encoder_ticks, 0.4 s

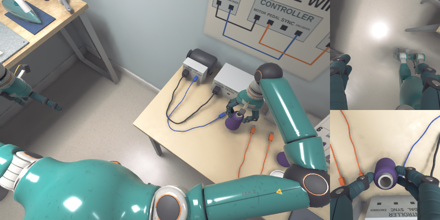R joints 125 99 -89 95 112 -97 -44, 467 -418 125, -16 6 -99, 38 93 -1, 39, tips 0 -28 146, 12 27 147, -12 28 146. L joints 38 109 37 126 -48 112 -31, 304 318 247, 0 0 -100, 0 -100 0, 126, tips 0 75 145, 12 -74 147, -12 -74 147. Torso joints 339. Base. Camera 127 -234 807, 40 15 -90, 24 -97 -6
3467,3171,1032,3130,3320,939,1544,39,0,-28,146,12,27,147,-12,28,146,2482,3290,2465,3476,1497,3318,1697,126,0,75,145,12,-74,147,-12,-74,147,339,0,0,2048

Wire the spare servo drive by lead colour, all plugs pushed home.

3467,3292,1073,3387,3356,957,1685,23,0,-13,141,12,15,144,-12,16,143,2482,3290,2465,3476,1497,3318,1697,126,0,75,145,12,-74,147,-12,-74,147,339,0,0,2048
